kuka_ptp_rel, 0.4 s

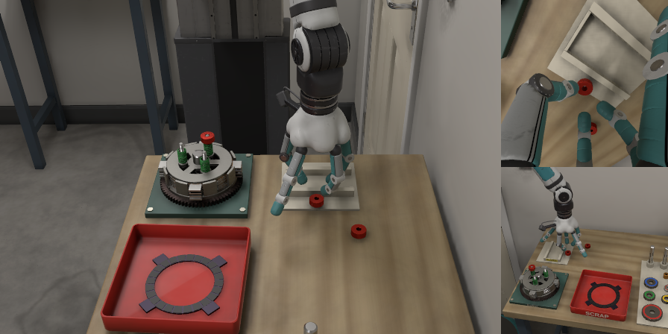R joints -23 47 104 0 29 -49, 534 204 911, 0 0 -100, 31 95 0, 33, tips 0 -25 147, 108 -35 134, 14 20 146, -14 20 146, -109 -35 133. Torso joints 816. Base. Camera 1372 173 1562, -80 -8 -59, -7 100 -5

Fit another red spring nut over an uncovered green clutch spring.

PTP_REL {A1 -0.04, A2 4.26, A3 -1.58, A4 0.00, A5 -2.69, A6 0.04}
GRIP(34.0)
SET_index({index_x 1.0, index_y -0.1, index_z -0.9})
